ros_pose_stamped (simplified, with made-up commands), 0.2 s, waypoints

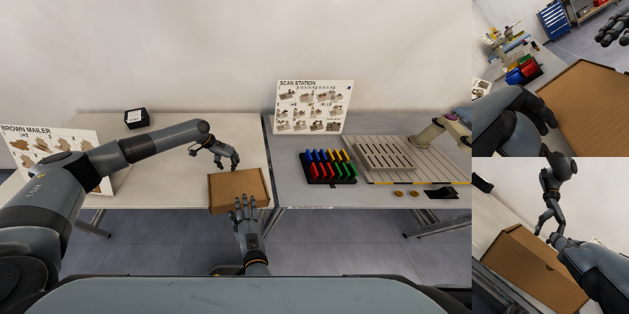R 285 -26 77, 46 3 -89, 88 7 46, 28, tips 58 103 74, 33 143 97, 6 153 102, -22 144 97. L 531 39 96, -15 -9 -99, 1 100 -9, 32, tips 14 -21 124, 26 -70 125, 6 -70 124, -15 -70 121. Base. Head 0 51. Camera 126 0 672, 63 0 -78, 0 -100 0
right_pose: {position: {x: 0.2853, y: -0.0263, z: 0.0770}, orientation: {x: 0.659, y: 0.714, z: 0.173, w: 0.163}}
right_gripper: {position: 0.0281}
right_thumb: {thumb_x: 0.0584, thumb_y: 0.1033, thumb_z: 0.0738}
right_index: {index_x: 0.0333, index_y: 0.1429, index_z: 0.0968}
right_middle: {middle_x: 0.0056, middle_y: 0.1528, middle_z: 0.1016}
right_ring: {ring_x: -0.0218, ring_y: 0.1437, ring_z: 0.0970}
left_pose: {position: {x: 0.5308, y: 0.0391, z: 0.0964}, orientation: {x: -0.010, y: -0.996, z: 0.043, w: 0.074}}
left_gripper: {position: 0.0321}
left_thumb: {thumb_x: 0.0145, thumb_y: -0.0210, thumb_z: 0.1237}
left_index: {index_x: 0.0256, index_y: -0.0695, index_z: 0.1249}
left_middle: {middle_x: 0.0056, middle_y: -0.0696, middle_z: 0.1242}
left_ring: {ring_x: -0.0147, ring_y: -0.0705, ring_z: 0.1208}
base: {forward: 0.0000, left: 0.0000, turn_left: 0.000}
head: {pan: 0.002, tilt: 0.894}

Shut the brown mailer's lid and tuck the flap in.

right_pose: {position: {x: 0.2864, y: -0.0292, z: 0.0779}, orientation: {x: 0.656, y: 0.717, z: 0.174, w: 0.162}}
right_gripper: {position: 0.0278}
right_thumb: {thumb_x: 0.0586, thumb_y: 0.1035, thumb_z: 0.0740}
right_index: {index_x: 0.0331, index_y: 0.1430, index_z: 0.0969}
right_middle: {middle_x: 0.0056, middle_y: 0.1524, middle_z: 0.1010}
right_ring: {ring_x: -0.0217, ring_y: 0.1438, ring_z: 0.0969}
left_pose: {position: {x: 0.5279, y: 0.0380, z: 0.0973}, orientation: {x: -0.010, y: -0.996, z: 0.044, w: 0.074}}
left_gripper: {position: 0.0352}
left_thumb: {thumb_x: 0.0165, thumb_y: -0.0200, thumb_z: 0.1237}
left_index: {index_x: 0.0256, index_y: -0.0735, index_z: 0.1249}
left_middle: {middle_x: 0.0056, middle_y: -0.0736, middle_z: 0.1252}
left_ring: {ring_x: -0.0147, ring_y: -0.0735, ring_z: 0.1208}
base: {forward: -0.0001, left: 0.0000, turn_left: 0.000}
head: {pan: -0.001, tilt: 0.894}
